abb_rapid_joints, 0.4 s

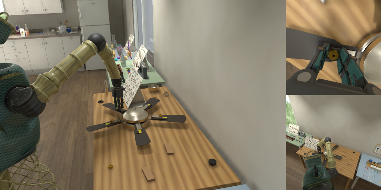R joints 120 7 18 87 -31 -40 44, 837 -142 862, 0 -1 -100, -28 -96 0, 34. Torso joints 664. Base. Camera -517 -1375 1708, 75 54 -39, 58 -82 -4
MoveAbsJ [120.4,7.2,17.7,86.5,-31.1,-39.6,44.0], vmax, fine, tool0;
g_MoveTo 34.4;
Set_torso [663.9];
Set_base [0.0,0.0,0.0];

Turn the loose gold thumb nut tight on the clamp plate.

MoveAbsJ [117.5,14.5,27.1,86.8,-46.6,-44.4,1.8], vmax, fine, tool0;
